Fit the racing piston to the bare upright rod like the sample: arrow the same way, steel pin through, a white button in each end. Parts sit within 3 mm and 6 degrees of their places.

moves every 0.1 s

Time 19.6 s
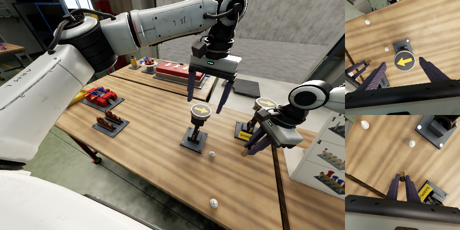C544 R578608309488599503503497600019e619520243 L531568332500600500419500558105e459516317 E519544

R487492507504504518500 L504474459500489500500
R486493507504504517500 L505483452500489500500
R486493507504504517500 L506489450499491500500e503486493
R486492508504505518500e509512486 L506494450499492500500
R487492507504505518500 L506497449499492500500
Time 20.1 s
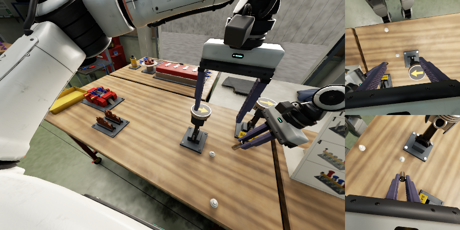C544 R570603313457589513513492599019e625528235 L533559307500600501409500542105e460508313 E519544

R487491507504504517500 L506501448499492500500
R487491507504504517500 L506507450499492500500
R487491507504504517500 L505517454499493500500
R488491508505504518500 L505527459499493500500
R488490508505504518500 L504537467499494500500
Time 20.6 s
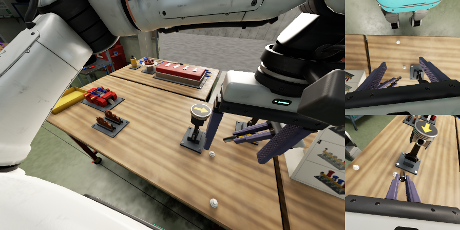C544 R563598317432569524524490597019e628537230 L536566280500600501404500529105e467506310 E519544

R489490507504504517500 L503544475499495500500e513511500
R488490507504504517500 L502548483499496500500e511514502
R488490507504504518500e501524492 L501549489500497500500
R489490507504504518500e499532492 L501550492500498500500
R489490507504504517500e497534492 L501551494500498499500
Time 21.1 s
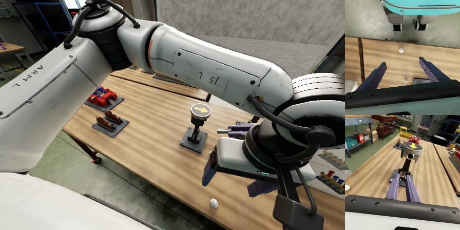C544 R556593321415541534534492594019e629550226 L537592271499600500402499521105e474514311 E519544

R490490507504505517500e495534494 L501550494500497499500
R489489507504504518500e493534494 L501547495
R490489506504504518500e491533495 L501538496499498500500
R491489506504504517500e490531495 L501528497
R493491505503503513500e490527496 L500515498
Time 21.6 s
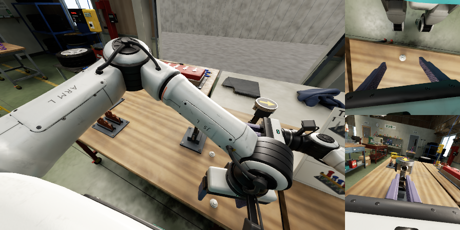C544 R551587325410509543543498590019e625568223 L537616269500600499402500517105e479526311 E519544

R495494504502502510500e491522497
Re494513498
R499499501500501502500
hold
hold
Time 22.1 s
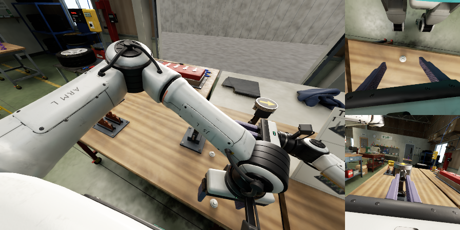C544 R550585326411500546546500589019e622575222 L537616268500600500402500518105e480526311 E519544

R494500502 L500510501501500500460
R489500504500501500500 L500519501501500500460
R488500505e495506504 L500520500500500500460
R489500505e494508505 L499517500500500500460
R489500505e494507506 L500510500500500500475
